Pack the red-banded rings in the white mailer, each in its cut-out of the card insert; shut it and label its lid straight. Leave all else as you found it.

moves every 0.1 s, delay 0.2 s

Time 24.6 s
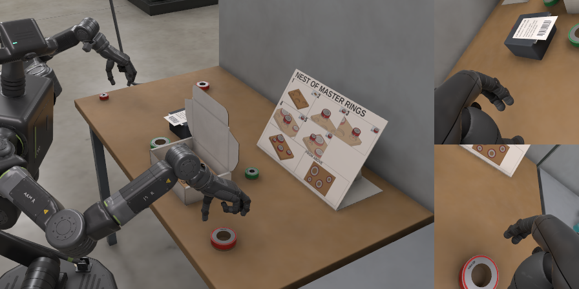C533 R504722510501600500597499526087t515496624i524598626m507598625r490540566l478539560e416703470 L411707683500600499400500500044t515483624i524424626m506424626r490459566l479461559e321694708

L499499499
R499498499 L499499498
hold
hold
R499499499
hold
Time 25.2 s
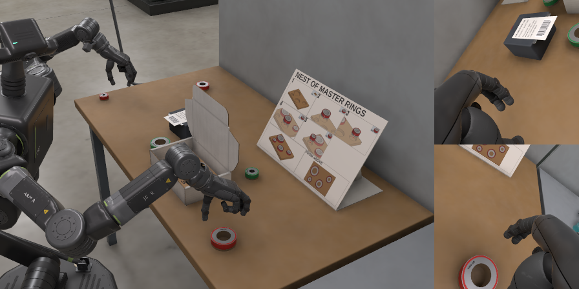C533 R504721510501600500597499526087t515496624i524598626m507598625r490540566l478539560e416703470 L410707683500600500400500500044t515483624i524424626m506424626r490459566l479461559e321694708

hold
R500518498
R500536498
R500541498
R500531498500500500500
R500524499
R499517500
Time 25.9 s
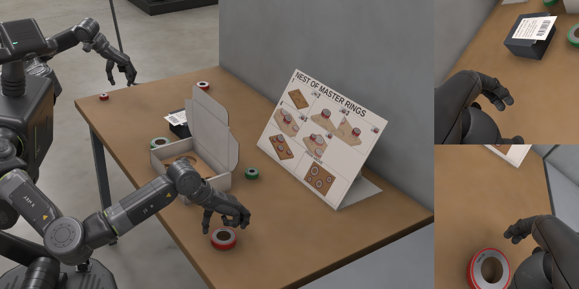C533 R505734510501600500597499526087t515496624i524598626m507598625r490540566l478539560e414708469 L411707683500600500400500500044t515483624i524424626m506424626r490459566l479461559e321694708

R499510500
hold
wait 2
Rt500505500i500496500m500495500
hold
Rt500505500i500496500m500495500
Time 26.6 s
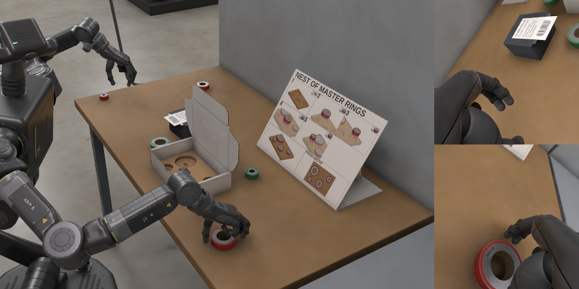C533 R505740509501600500597499526087t515496624i524598626m507598625r490540566l478539560e413711469 L411707683500600500400500500044t515483624i524424626m506424626r490459566l479461559e321694708

Rt500505500i500496500m500495500
Rt500505500i500496500m500495500
Rt500505500i500496500m500495500
Rt500505500i500496500m500495500
Rt500505500i500496500m500495500
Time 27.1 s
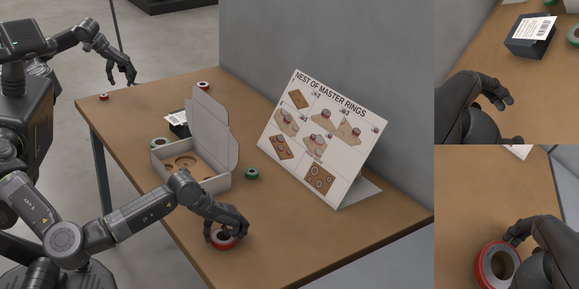C533 R505740509501600500597499526072t515503624i524591626m507590625r490540566l478539560e413711469 L411707683500600500400500500044t515483624i524424626m506424626r490459566l479461559e321694708

Rt499500500i500496500m500495500
Rt500499500i500496500m499500500
Ri500496500m500501500
Ri500496500
Ri500496500
Rt500507500i500498500m500496500l500500499
Rt501521499i499491500m500490499r500500497l500500497
